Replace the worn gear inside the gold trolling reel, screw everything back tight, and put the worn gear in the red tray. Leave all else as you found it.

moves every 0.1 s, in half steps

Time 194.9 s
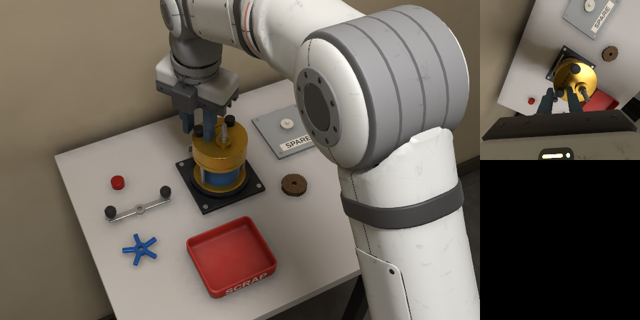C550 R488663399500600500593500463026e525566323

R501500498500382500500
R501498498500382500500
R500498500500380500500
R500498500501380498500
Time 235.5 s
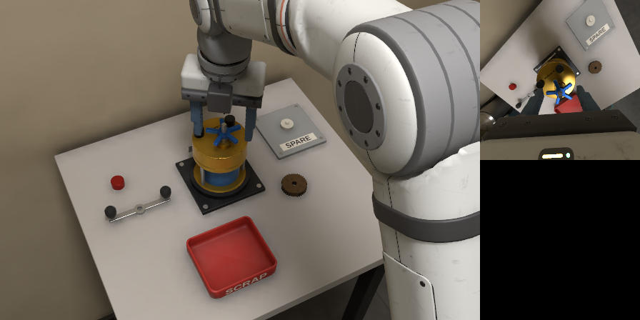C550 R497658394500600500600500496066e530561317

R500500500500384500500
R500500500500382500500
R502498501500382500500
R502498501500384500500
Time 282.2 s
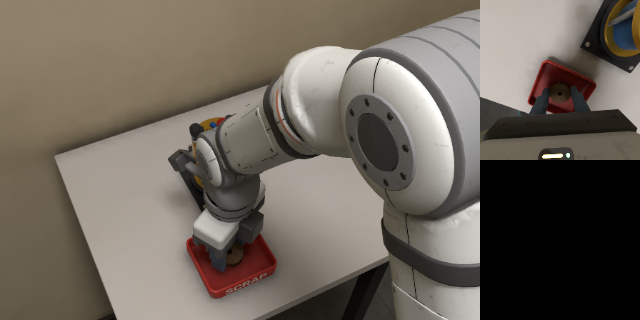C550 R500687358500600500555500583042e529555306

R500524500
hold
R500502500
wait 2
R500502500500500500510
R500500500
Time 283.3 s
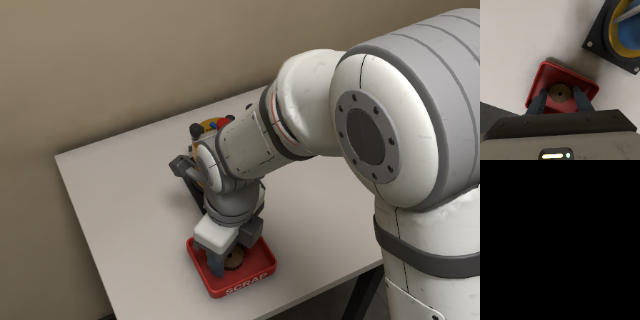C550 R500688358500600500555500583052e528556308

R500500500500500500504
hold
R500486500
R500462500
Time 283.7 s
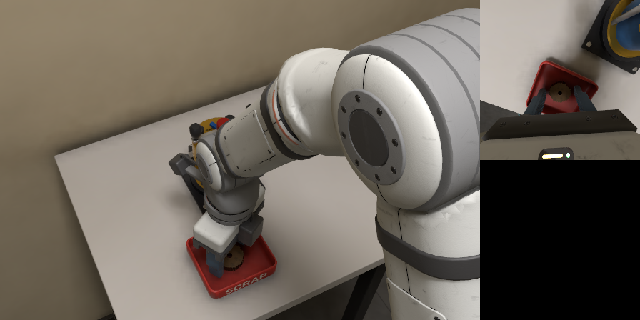C550 R500687358500600500555500583056e529556308

R500436500
R501418498
R504406495500500500540
R509400486500500500540
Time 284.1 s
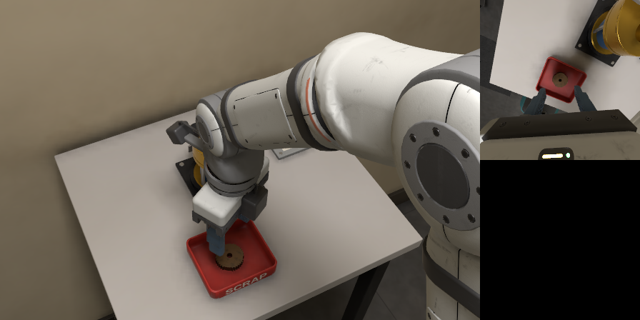C550 R501668357500600500555500583057e535551297

R515400472500502500540
R524404458500502500540
R531420448498500499539
R532444446
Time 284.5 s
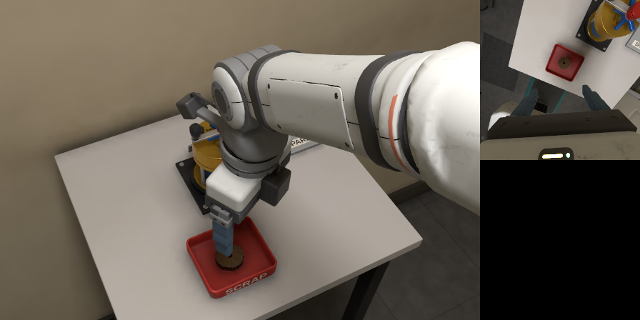C550 R506649348500600500556500583093e545546279

R526464453
R521478465
R511490481
R503498493
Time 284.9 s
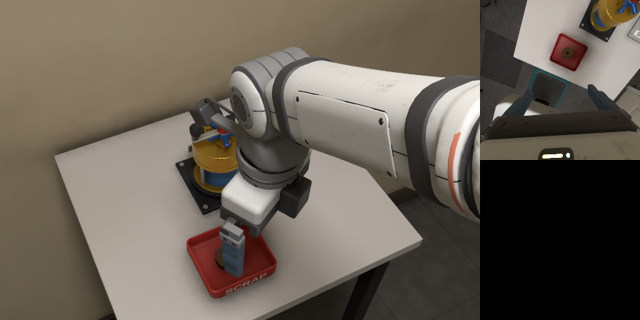C550 R510645341500600500556500583110e550545270

hold
hold
hold
hold
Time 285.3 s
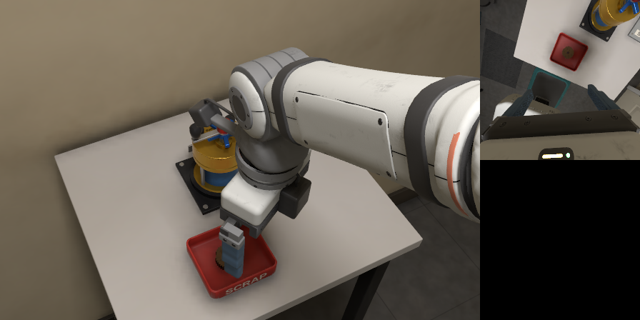C550 R510646341500600500556500583110e550545270

hold
hold
hold
hold
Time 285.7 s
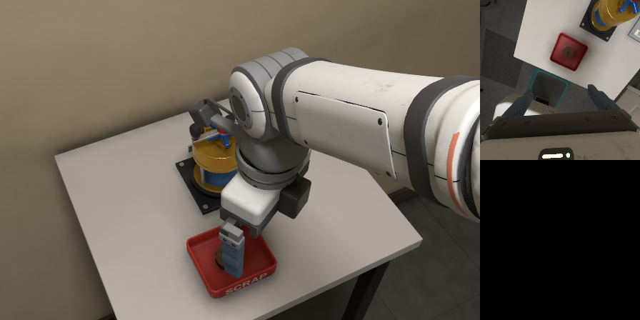C550 R510646341500600500556500583110e550545270

done
